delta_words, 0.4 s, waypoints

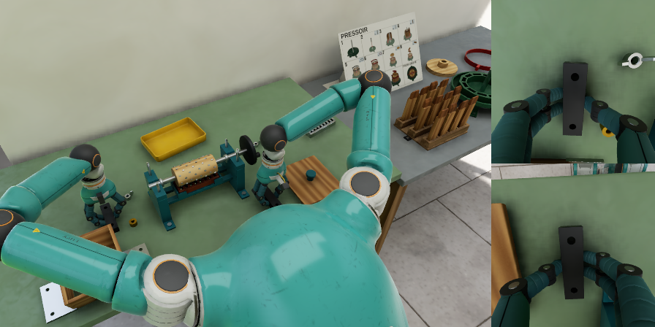R 69 902 777, 0 100 0, -87 0 -49, 22, tips 0 -20 145, 12 19 147, -12 19 146. L -406 902 704, 0 100 0, 88 0 47, 22, tips 0 21 145, 12 -19 146, -12 -19 146. Base. Camera 921, -1 70 71, 100 1 0

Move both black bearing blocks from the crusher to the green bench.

R left 1 up 10 tipaway 0 open 8t500496500i500505500m500504500 L up 9 near 1 tipaway 0 open 8t500504500i500495500m500495500 B500500500
